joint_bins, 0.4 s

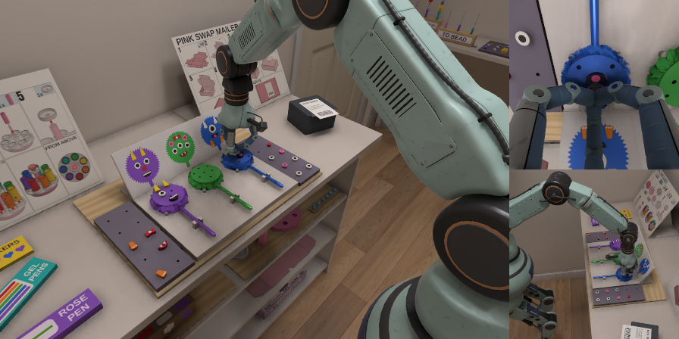R joints 20 45 79 4 49 -74, 538 -209 61, -1 0 -100, 62 78 0, 0, tips 0 -6 131, 5 3 131, -5 3 132. Torso joints 272. Base. Camera 60 393 606, 44 -65 -62, -80 -59 4

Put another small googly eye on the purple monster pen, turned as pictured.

148 117 148 133 120 157 51 128 108 137 151 141 141 105 141 141 128 128 128 128
